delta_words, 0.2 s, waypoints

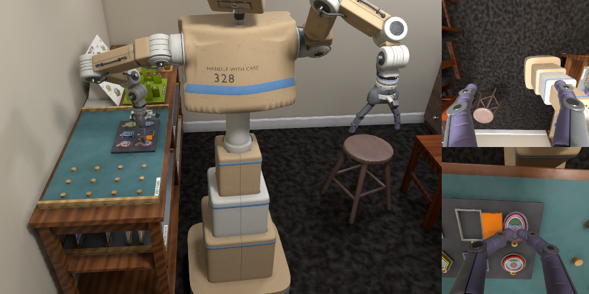R -366 1018 1506, 0 100 -1, 5 -1 -100, 5, tips 0 -12 147, 0 10 148. L 481 684 1064, 0 100 0, -99 0 -11, 126, tips 0 75 146, 0 -74 147. Base. Camera 1070, -1 58 82, 100 1 0

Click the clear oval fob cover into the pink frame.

R left 2 up 8 away 3 tipaway 0 open 3t500499498i500502498 L near 1 B500500500
